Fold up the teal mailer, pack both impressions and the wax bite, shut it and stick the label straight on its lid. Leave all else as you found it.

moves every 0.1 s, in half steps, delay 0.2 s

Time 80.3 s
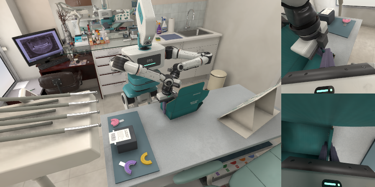C535 R534686447500600500407500463009e465589448 L529666457453566441422501563000e626622534

hold
hold
R500506500500500500490 L504518501
R500504500500500500510 L504498501
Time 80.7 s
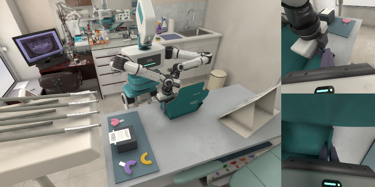C535 R534686447500600500407500463009e465589448 L529666457453566441422501563000e626622534

R500502500e502494501 L504492501507498496500
R499496498e502492501 L502492499
hold
hold
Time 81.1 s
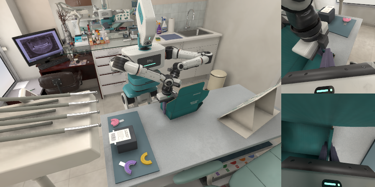C535 R534686447500600500407500463009e466588448 L530665457455569444422500562000e625620533

hold
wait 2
L501500502
hold
hold
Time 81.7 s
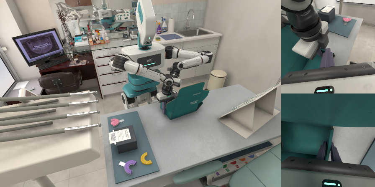C535 R534686447500600500407500463019e466587448 L530665457455570444422500562000e625619533

hold
R500506500500500500480 L530478519
R500510500 L562460537504496501500
L582468544520484505500
